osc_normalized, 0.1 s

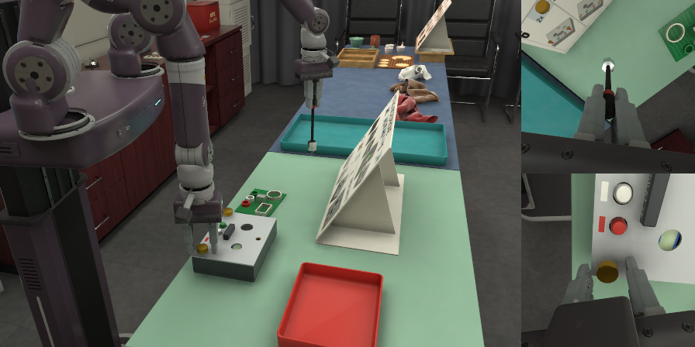R 289 -122 867, -1 0 -100, 99 16 -1, 40. L 496 358 1037, 0 0 -100, -89 -45 0, 13. Base. Camera 558 -917 1451, -15 88 -45, 99 15 -3

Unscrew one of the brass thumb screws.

[-0.004, 0.001, -0.002, -0.007, -0.003, -0.358, 0.14, 0.000, 0.000, 0.000, 0.000, 0.000, 0.000, 1.00, 0.000, 0.000, 0.000]
